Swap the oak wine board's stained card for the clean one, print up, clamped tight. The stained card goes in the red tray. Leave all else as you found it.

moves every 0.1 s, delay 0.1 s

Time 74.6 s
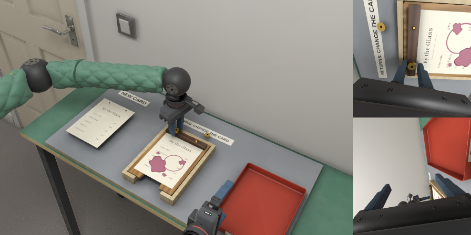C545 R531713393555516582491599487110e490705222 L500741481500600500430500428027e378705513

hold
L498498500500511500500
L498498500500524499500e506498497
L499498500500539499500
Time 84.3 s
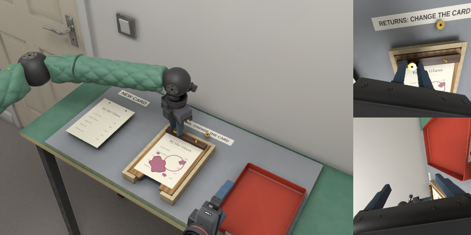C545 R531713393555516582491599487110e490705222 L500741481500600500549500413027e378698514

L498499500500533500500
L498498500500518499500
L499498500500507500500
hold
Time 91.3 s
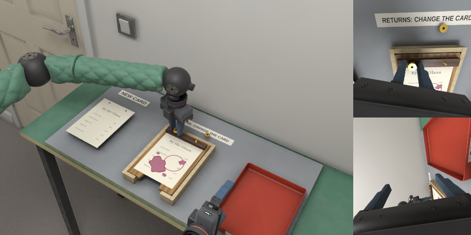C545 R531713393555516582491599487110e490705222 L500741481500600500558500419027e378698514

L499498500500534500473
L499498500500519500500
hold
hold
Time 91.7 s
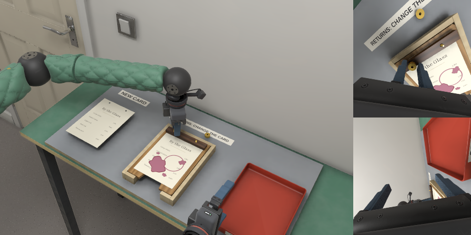C545 R531713393555516582491599487110e490705222 L500741481499600500511500401019e378698514

L498498500500498499500
L498498500500489499500e506499497
L498498500500477500500
L498498500500460500500
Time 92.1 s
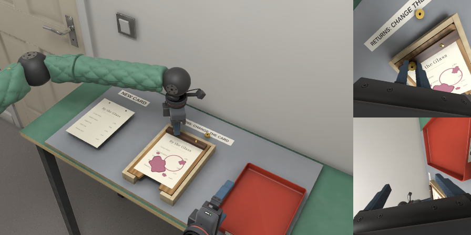C545 R531713393555516582491599487110e490705222 L500741481500600500515500401019e377698514

L498498500500448500500
L498498500500443500500e507503496
L498498500500442500500
L498498500500442500500
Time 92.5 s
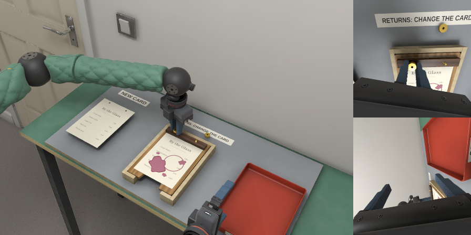C545 R531713393555516582491599487110e490705222 L500741481500600500573500432019e377698514

L498498500500440500500e507503496
L499498500500441500500
L499498500500440500500
L499498500500441500500e506504496
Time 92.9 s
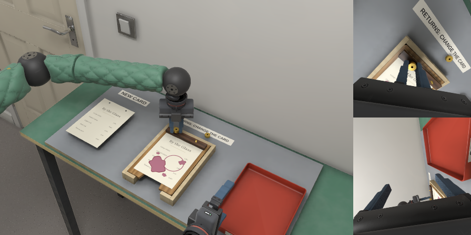C545 R531713393555516582491599487110e490705222 L500741481500600500600500508019e377698514

L498498500500441500500
L498498500500442500500
L498498500500441500500e507504496
L499498500500441500500
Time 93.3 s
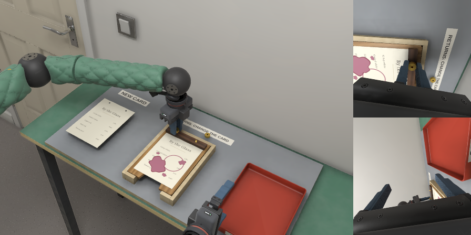C545 R531713393555516582491599487110e490705222 L500741481500600500561500579019e378700514

L499498500500440500500
L499498500500441500500e506504496
L498498500500441500500
L498498500500442500500
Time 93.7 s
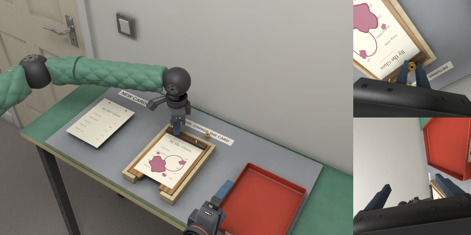C545 R531713393555516582491599487110e490705222 L500741481500600500481500598019e378700514

L498498500500441500500e507504496
L499498500500440500500
L499498500500441500500
L498498500500441500500e506506496
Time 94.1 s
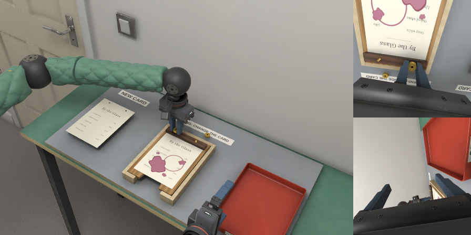C545 R531713393555516582491599487110e490705222 L500741481500600500415500553019e378701514

L498498500500441500500
L498498500500442499500e505503497
L499498500500443500500
L499495501500452500500
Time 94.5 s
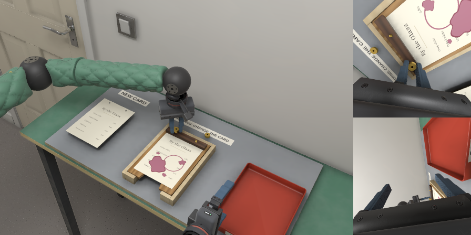C545 R531713393555516582491599487110e490705222 L500741481500600500401500483019e378703514

L499495500500466500500
L498496500500481499500
L498497500
L498498500500499500500
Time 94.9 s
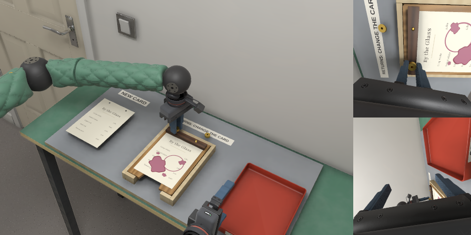C545 R531713393555516582491599487110e490705222 L500740481500600500430500429019e378703513

hold
L499498500
hold
R498498500500500500460
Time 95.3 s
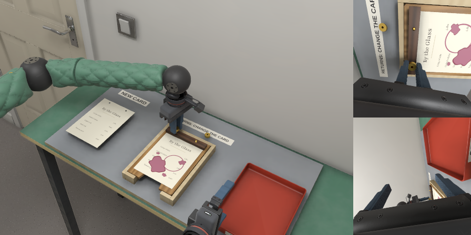C545 R531713393555516582491599487110e490705222 L500739481500600500430500428019e378703513

R498498500500500500460 L498495500
R499498500500500500460 L498492500
R499498500500500500460 L499490501
R498498500500500500460 L502491505
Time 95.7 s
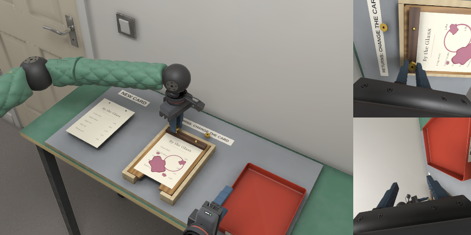C545 R531713393555516582491599487070e490705222 L500738481500600500430500428019e378703513

R498498500500500499460 L509493515
R499498500500500499460 L515496526e515494491
R499499501500500500460 L520499534
R499499501500500500475 L521500535
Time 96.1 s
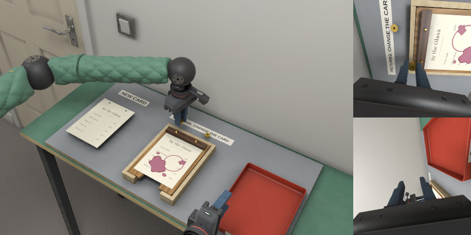C545 R531713393555515582492599487038e490705222 L503736486500600500430499428019e380701512

R498498500 L516506527
L509513516
L502522505
L500527502
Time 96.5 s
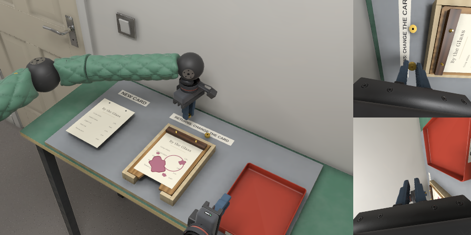C545 R531713393555515582491599487013e490705222 L511740497500600500430499428019e385701509

L498530501e507516495
L499526500e506512495
L499516500e506508495
L498509499500500500516e508509494
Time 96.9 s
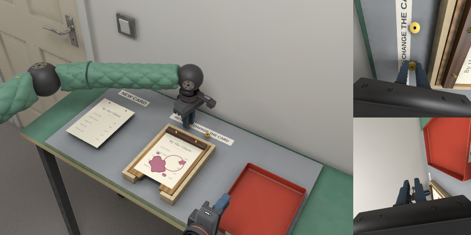C545 R531713393555515582491599487013e490705222 L511751498500600500430500428019e384706509

Le506505495
hold
hold
L499498500
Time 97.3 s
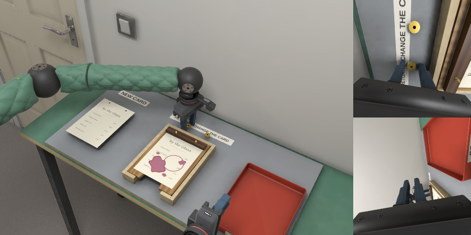C545 R531713393555515582491599487013e490705222 L511753498500600500430500428035e384707509

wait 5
R498498501
hold
R498498501
hold
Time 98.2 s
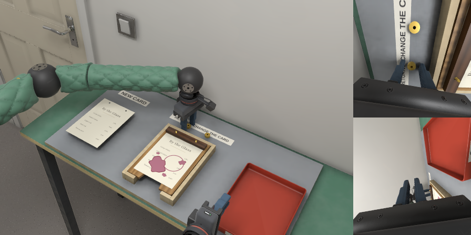C545 R531713393555515582491599487013e490705222 L511753498500600500430500428035e384707509

hold
R495499502 L499494500500500500503
R490501506 L499487500
R478505514501500500500 L499473500
R466508522502500499500 L498463499
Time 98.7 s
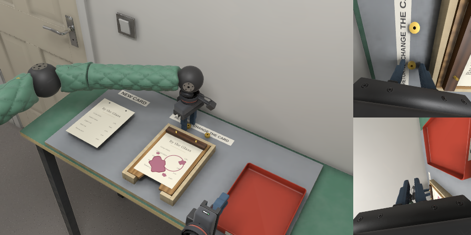C545 R530714394555515582491599487013e490706223 L511751498499600500430500428037e384706509

R457510528502500498500 L497462494500497499500
R452512531502500498500 L496471485500495499500
R450513532502500499500 L495483470500493500500e509495494
R452512531502500499500 L495493458500492500500e510500493
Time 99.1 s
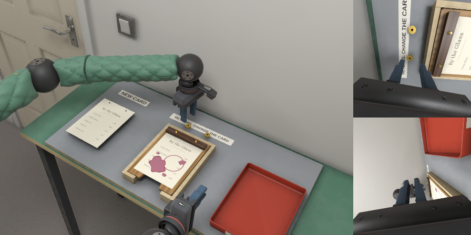C545 R514718405555512582493599490013e497713234 L510738495500600500433500426038e385701509

R451512531502500498500 L494497454500492500500e510502493
R451514532502500498500e516529553 L494499461500492500500e510506493
R452513531502500498500e513529554 L495498477500494500500
R454514531502500498500e509531554 L497498489499497500500
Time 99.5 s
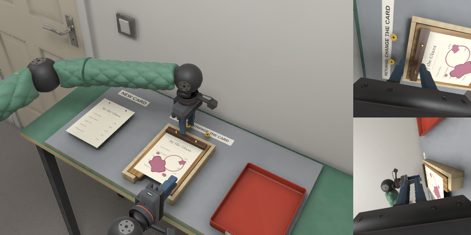C545 R498724416556509583495600492013e504723253 L509737480500600500440500420038e386700508

R459521527502500499500e504534547
R468526522502500499500e500532536
R483530512 L499499500500500500500
R493531506 L499498499
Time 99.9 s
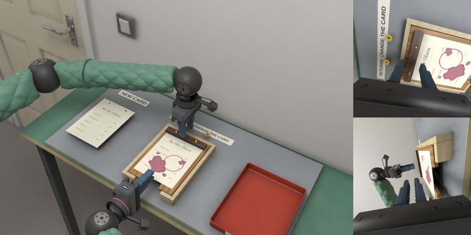C545 R479733429556506583497600495013e506735272 L508737476500600500444500417038e387701508

R499524502
R499516502
R498508501
hold
